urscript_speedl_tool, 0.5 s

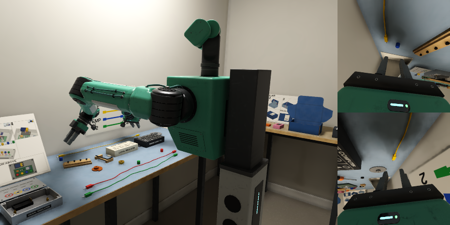R -226 417 1667, 21 72 66, -95 -2 32, 34. L -540 406 1242, -51 76 -41, 71 9 -70, 34. Base. Camera 504, 0 18 98, 100 -3 0

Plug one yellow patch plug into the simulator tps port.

speedl(in_tool([0.024, 0.016, 0.035, 0.00, 0.00, 0.00]), a=5) # right
rq_move(177) # right
speedl(in_tool([0.054, -0.061, 0.030, 0.18, -0.12, 0.46]), a=5) # left
rq_move(177) # left
set_base([0.000, 0.000, 0.000])
